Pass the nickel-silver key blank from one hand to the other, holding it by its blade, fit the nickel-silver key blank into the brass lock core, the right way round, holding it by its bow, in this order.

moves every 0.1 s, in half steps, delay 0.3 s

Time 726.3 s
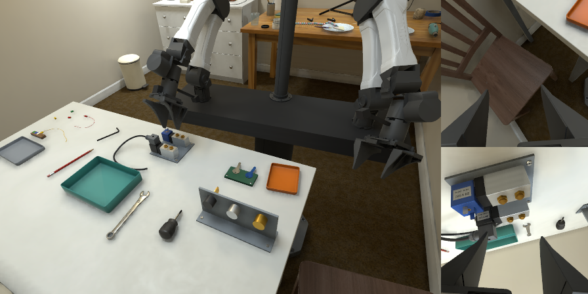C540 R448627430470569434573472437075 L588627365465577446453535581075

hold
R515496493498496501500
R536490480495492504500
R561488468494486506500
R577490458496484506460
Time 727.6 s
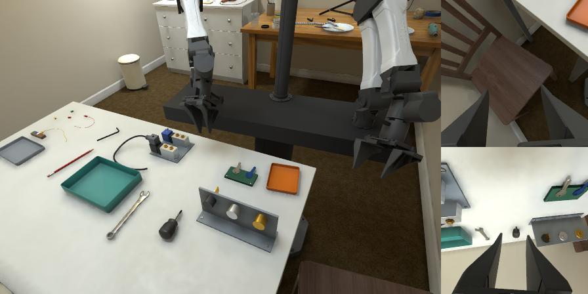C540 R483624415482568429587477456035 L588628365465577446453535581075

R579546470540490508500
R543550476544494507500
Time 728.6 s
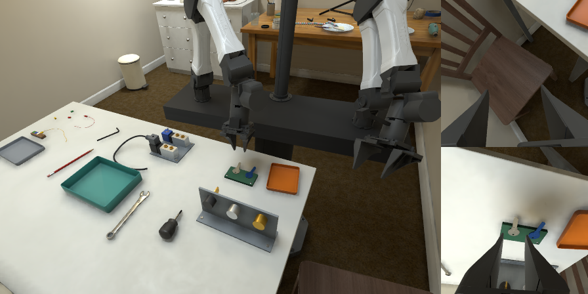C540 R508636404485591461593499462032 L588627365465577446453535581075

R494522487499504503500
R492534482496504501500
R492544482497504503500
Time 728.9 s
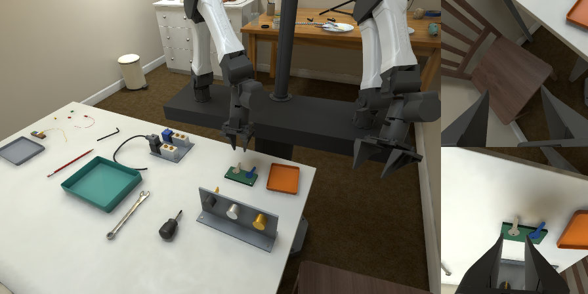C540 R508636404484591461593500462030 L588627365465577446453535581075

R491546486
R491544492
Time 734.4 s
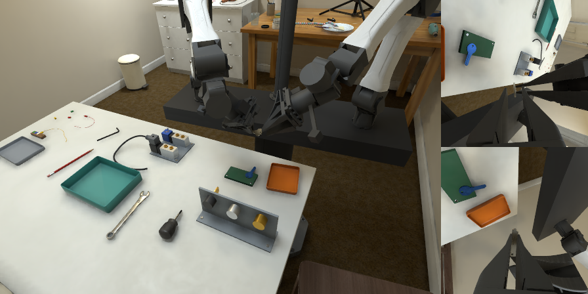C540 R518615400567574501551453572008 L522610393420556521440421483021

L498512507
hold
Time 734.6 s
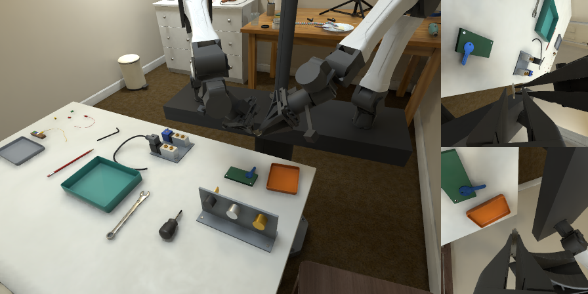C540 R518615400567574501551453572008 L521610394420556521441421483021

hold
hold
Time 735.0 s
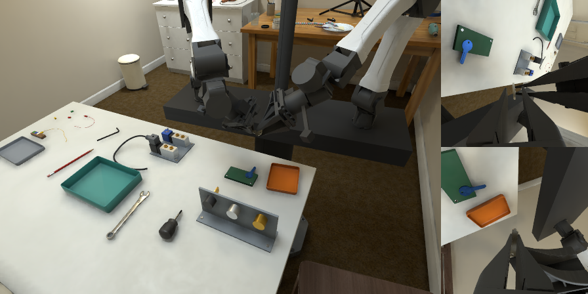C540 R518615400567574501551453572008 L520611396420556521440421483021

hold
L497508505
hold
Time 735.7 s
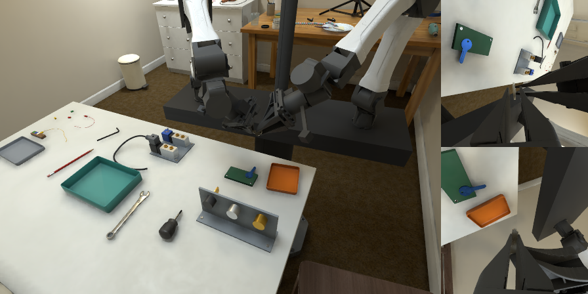C540 R518615400567574501551453572008 L520612396420556522440422483015

hold
hold
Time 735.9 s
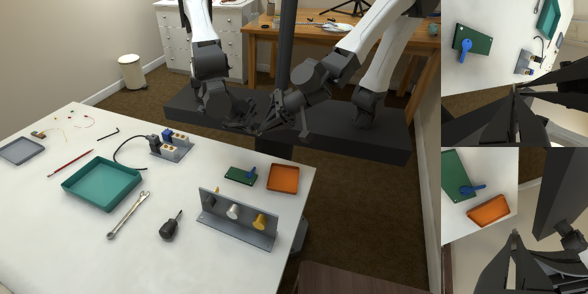C540 R518615400567574501551453572008 L520612396420556522440422483001

R501502497501498502519
hold
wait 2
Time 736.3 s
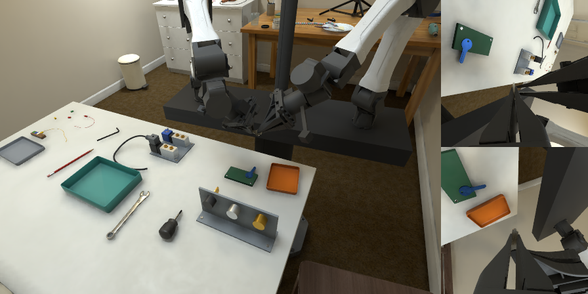C540 R518615400567574501551453572008 L520612396420556522440422483001

R497498497498500494507
R488486495495504485500
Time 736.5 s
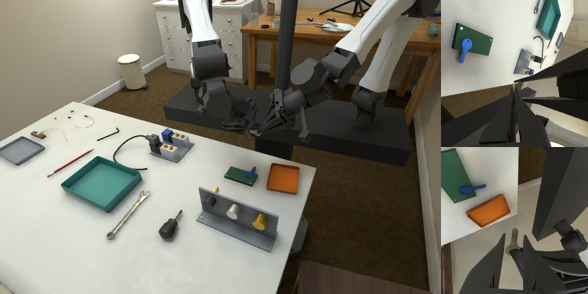C540 R518614400567574501551453572027 L520612396420556522440422483001

R479472499494506477500 L499508498504494499500
R463460504496510474500 L503516489510484497500
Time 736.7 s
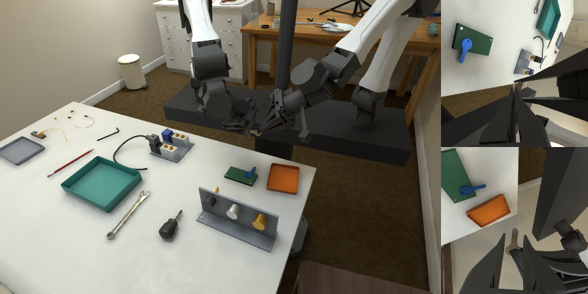C540 R517614400567574501551453572034 L520612396420556522440422483001

R458450501495514478500 L506524475516468497500
R461446496494516487500 L511528463522456497500
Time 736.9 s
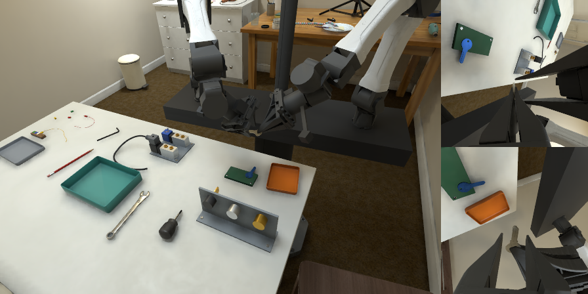C540 R516613399573569499548450572034 L520612396420556521440422482001

R466452492492514496500 L513532456528446497500
R469464495494510502500 L514534451534438500500
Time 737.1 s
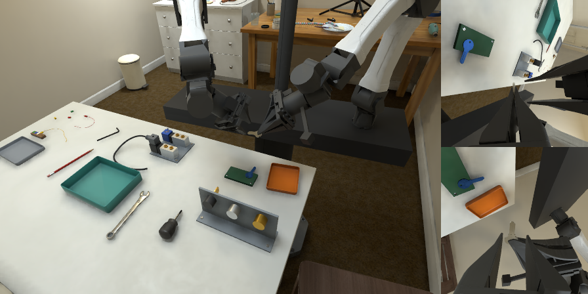C540 R513610399577564496548448571034 L520613395419556518441423476001

R476474497497508505500 L516538444537430503500
L517538442537426505500
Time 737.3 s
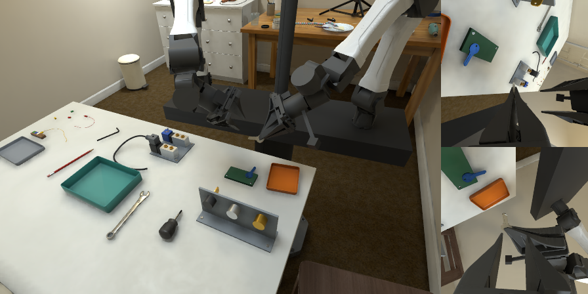C540 R508605398578562489551448569034 L521616390417556507447427456001

L516534440539426508500
R494488496 L512528439538426513500
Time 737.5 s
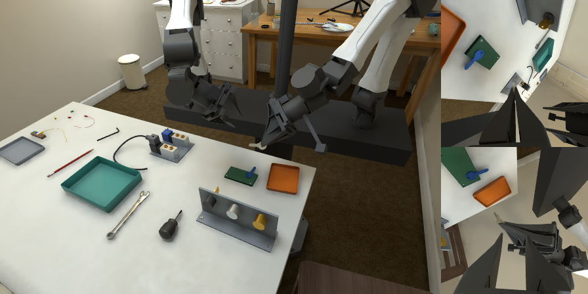C540 R506604398577562488552449568034 L522618386417555499456432442001

L508528441537424515500
L506526441535424518500
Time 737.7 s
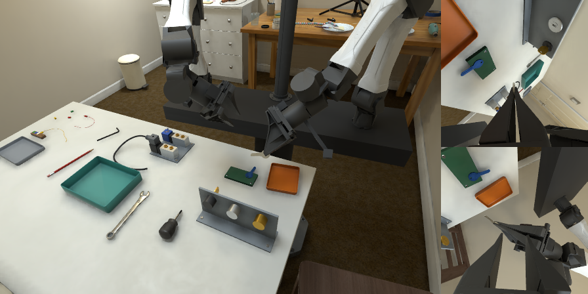C540 R506603398577563487553449567034 L523621381418555485474440425001

L502522442532424521500
L500518443529426524500
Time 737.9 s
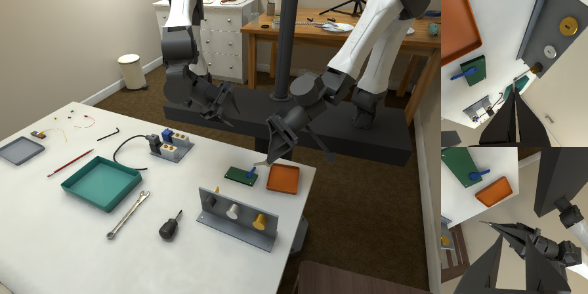C540 R506603398577563487553449567034 L525624375421554472496450414001

L497516446526426527500
L500514448524426528500
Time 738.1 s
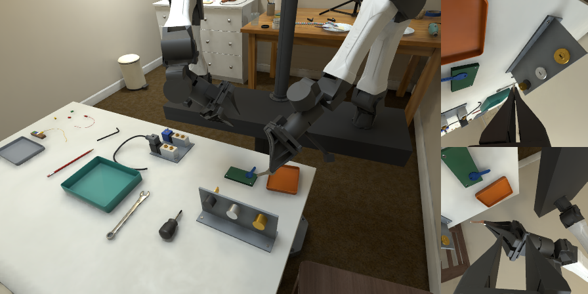C540 R506603398577563487553449567034 L526628369429555456528464411001

L498512454522432529500
L490508463518442528500
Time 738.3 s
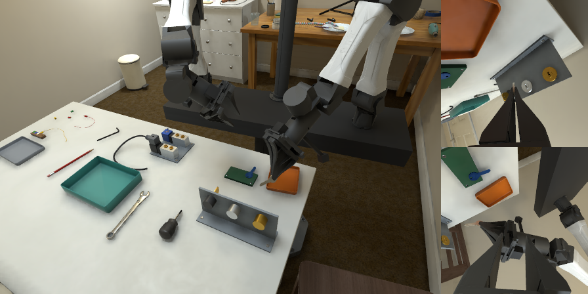C540 R506603398577563487553449567034 L526630366435555447546473415001

L487504473514454523500
L489502474510462518500
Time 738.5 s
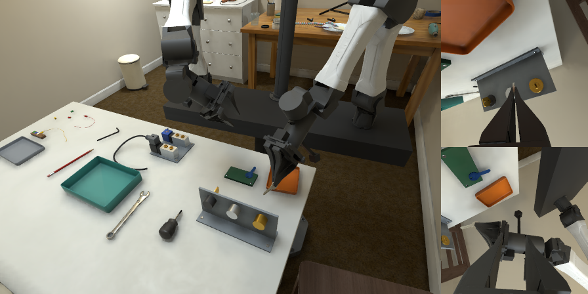C540 R506603398577563487553449567034 L527632361444554437567484428001

L492500482506474513500
hold
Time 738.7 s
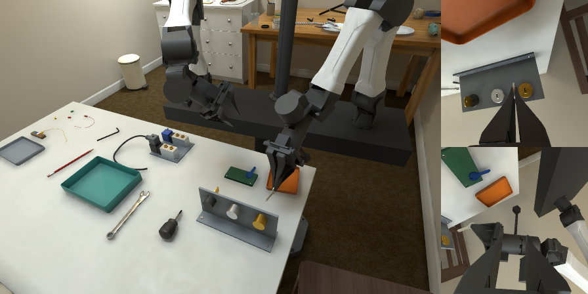C540 R506603398577563487553449567034 L525632359451553430580495440001

hold
hold
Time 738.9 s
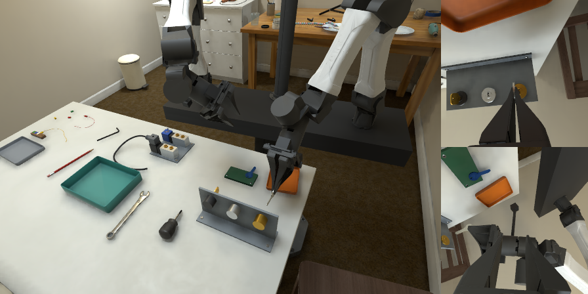C540 R506603398577563487553449567034 L524632356457552426587503451001

L492500488499494503500
L485498480495492504500
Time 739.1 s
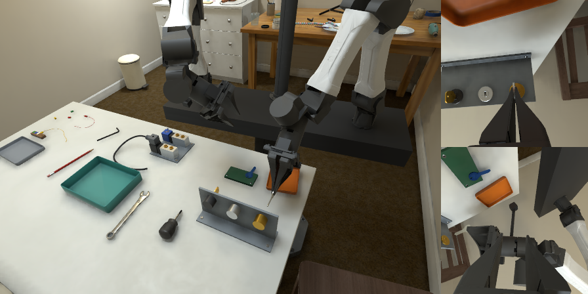C540 R506603398577563487553449567034 L524632356457552426588504452001

L482500478496494501500
L489500478500498500500
L491500486
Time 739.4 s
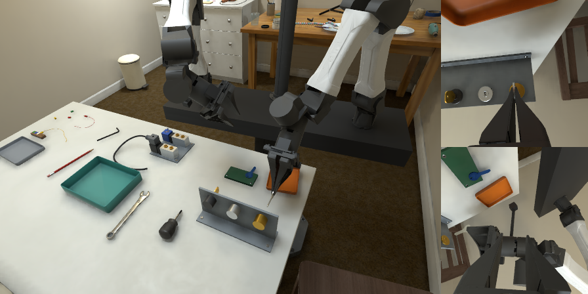C540 R506603398577563487553449567034 L524632355458551425589504454001

hold
hold
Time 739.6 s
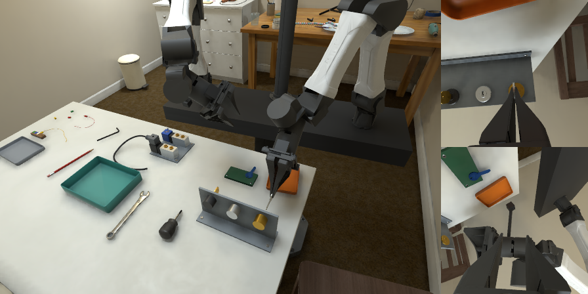C540 R506603398577563487553449568034 L523632353459550424589504455001

hold
L498504492
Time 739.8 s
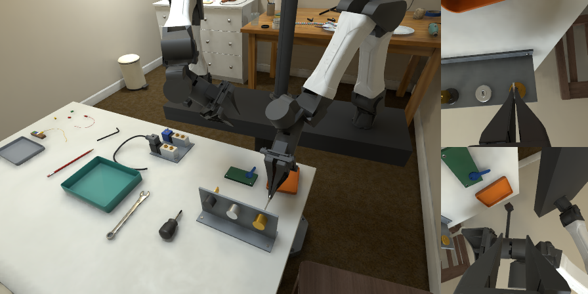C540 R506603398577563487553449568034 L522632352459551424589504455001

L496504489
L494504487
L493502485
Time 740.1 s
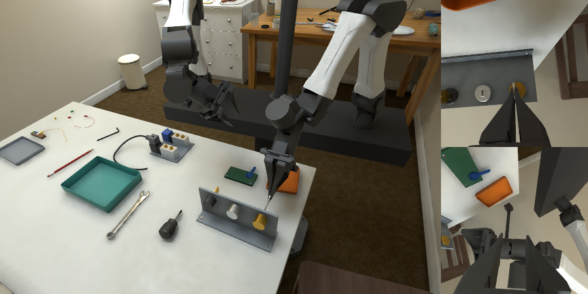C540 R506603398577563487553449568034 L522632352459551424589504455001

L493500485
L494500487
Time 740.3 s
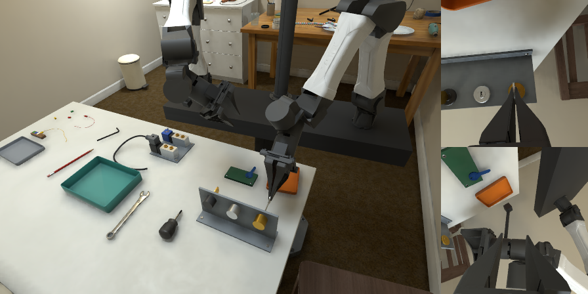C540 R506603398577563487553449568034 L522632351459551424589504455001

L494502489501502497500
L497502490501502497500
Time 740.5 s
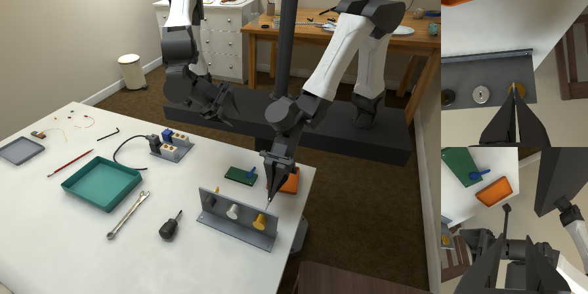C540 R506603398577563487553449568034 L521632350459551424589504455001

L494498489498500501500
L493492485497500503500
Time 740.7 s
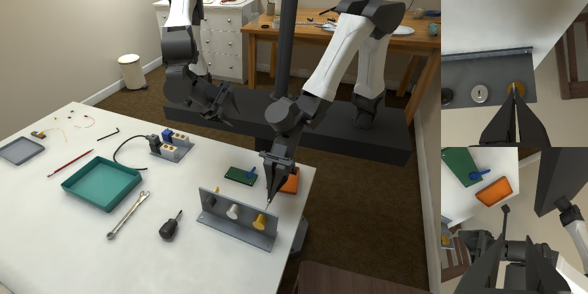C540 R506603398577563487553449568034 L521632349459550424589504455001

L487482479494498508500
L482474472493498511500
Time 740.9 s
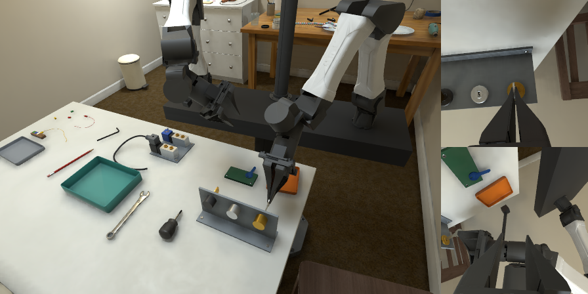C540 R506603398577563487553449568034 L521632349459551424589503455001

L482472472
hold
L484476478490496509500
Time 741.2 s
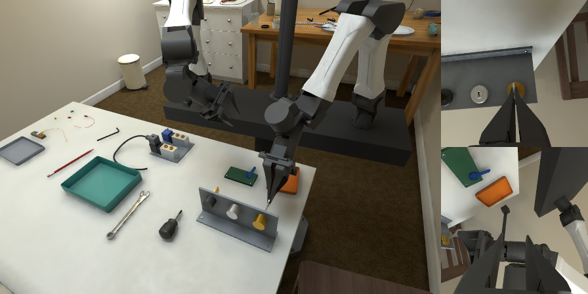C540 R506603398577563487553449568034 L521631348459551424589504455001

hold
hold
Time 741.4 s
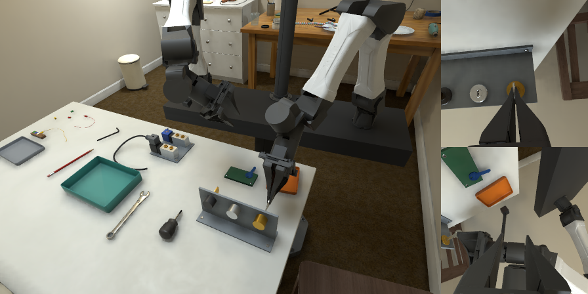C540 R506603398577563487553449568034 L521631348459551425589504454001

L471448463485494518500
L455424447477490526500
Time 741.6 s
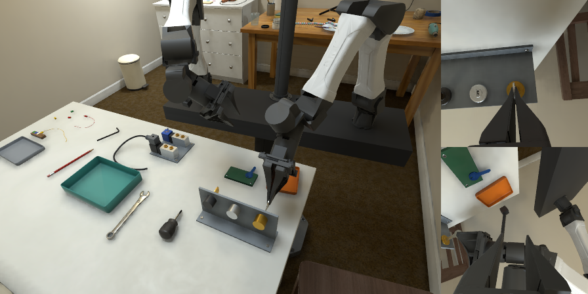C540 R506603398577563487553449568034 L521631348459550424589505455001

L454408435473488532500
L455394426469488535500
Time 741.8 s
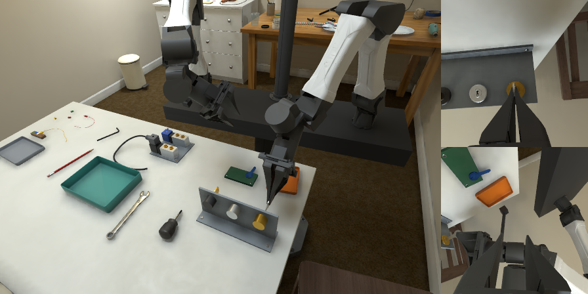C540 R506603398577563487553449568034 L520631348459550424589505455001

L456386424470490537500
L453380421469490540500
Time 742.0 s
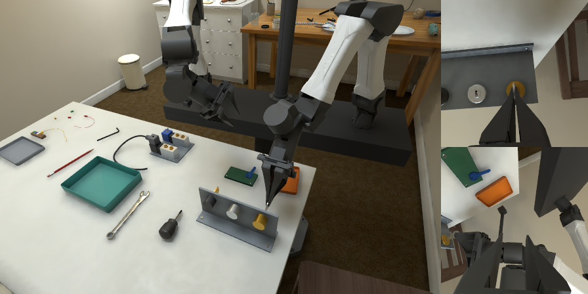C540 R506603398577563487553449568034 L519631346460549423590504456001

L452378419
L453378421
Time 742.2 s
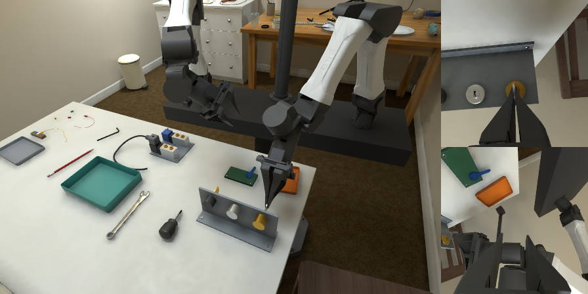C540 R506603398577563487553449568034 L519631345460548422590504456001

L454378423
L454378423
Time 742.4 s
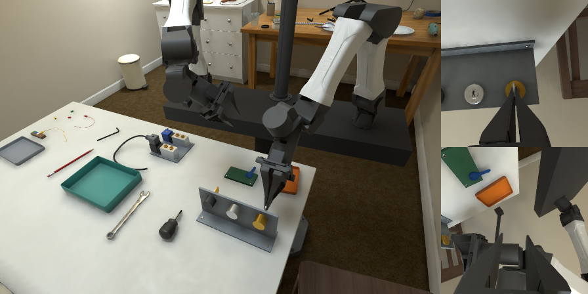C540 R506603398577563487553449568034 L518631344459548423590505456001

hold
hold
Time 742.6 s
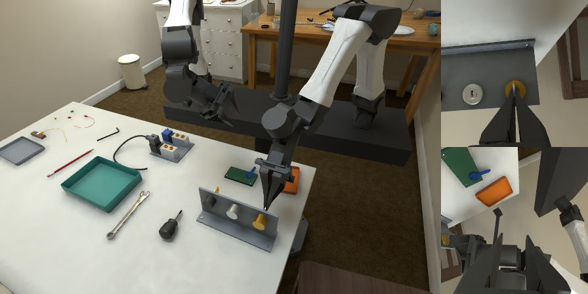C540 R506603398577563487553449568034 L518631343459549423590505456001

hold
L455384426467488540500
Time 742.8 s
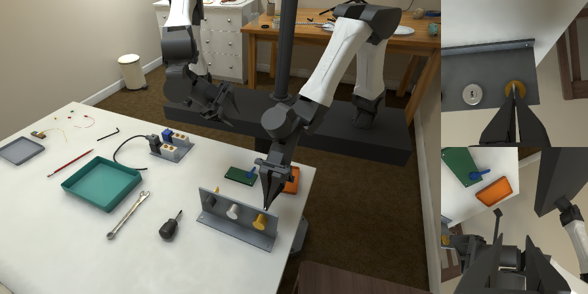C540 R506603398577563487553449568034 L518631343460550423590504456001

L463418445476492529500
L472454465485496518500
L479474480491498511500
L486490490496500506500
L487492492497500503500
L489492491
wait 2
